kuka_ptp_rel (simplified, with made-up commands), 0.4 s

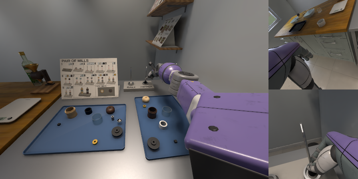R joints 94 67 -67 24 95 -33 40, 548 -758 983, 63 15 -76, 23 -97 -1, 0, tips 15 35 125, 17 52 126, 7 44 69, -10 41 61. L joints 13 66 65 113 81 -108 1, 328 498 1136, 0 0 -100, -100 0 0, 96, tips 15 12 123, 21 -106 124, 4 -106 125, -13 -107 122. Torso joints 436. Base. Head -52 31. Camera 140 -71 1343, 53 -67 -51, -78 -62 0

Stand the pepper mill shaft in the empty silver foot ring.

R: PTP_REL {A1 -0.25, A2 -0.51, A3 0.38, A4 -0.89, A5 0.48, A6 0.17, A7 -0.87}
